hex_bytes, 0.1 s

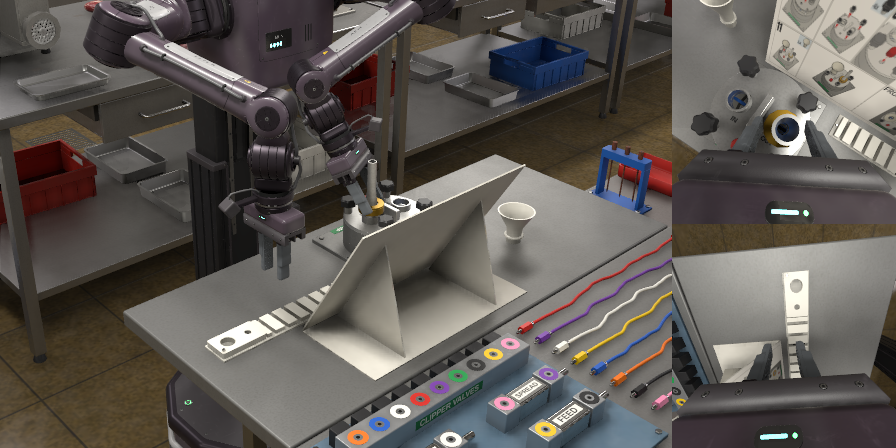R -94 860 1393, 0 100 -1, -67 1 74, 34. L 83 890 1702, 47 86 -17, -34 0 -94, 60. Base. Camera 1013, 1 49 87, 100 -1 0

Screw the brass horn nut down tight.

7FC7FE800800800800B1D8047FC7FE80F7FF7EED18800800800
